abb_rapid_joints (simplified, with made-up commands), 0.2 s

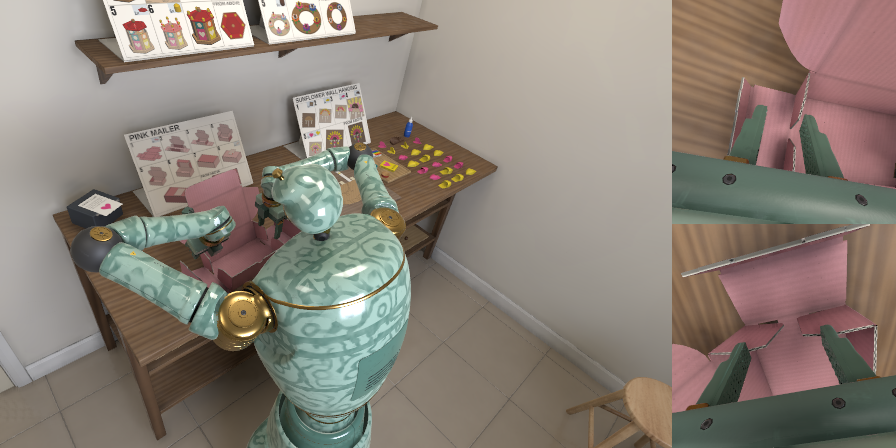R joints 115 38 -104 114 -116 94 -46, 478 -144 886, 6 1 -100, -100 -5 -6, 71. L joints 127 34 -110 132 -136 90 -103, 475 111 932, 49 -2 -87, 3 -100 4, 34. Torso joints 216. Base. Camera -344 540 1819, 48 -61 -64, -70 -70 13
T_ROB_R: MoveAbsJ [115.3,38.4,-104.0,114.4,-115.5,94.0,-46.2], v10, fine, tool0;
T_ROB_R: g_MoveTo 70.7;
T_ROB_L: MoveAbsJ [127.0,33.9,-109.6,131.9,-136.0,89.9,-102.8], v10, fine, tool0;
T_ROB_L: g_MoveTo 34.4;
Set_torso [216.5];
Set_base [0.0,0.0,0.0];

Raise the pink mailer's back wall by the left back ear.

T_ROB_R: MoveAbsJ [114.0,37.5,-104.7,112.3,-114.0,94.3,-47.9], v50, fine, tool0;
T_ROB_R: g_MoveTo 66.1;
T_ROB_L: MoveAbsJ [125.3,43.6,-105.2,130.9,-123.3,84.8,-111.3], v200, fine, tool0;
T_ROB_L: g_MoveTo 51.4;
Set_torso [215.5];
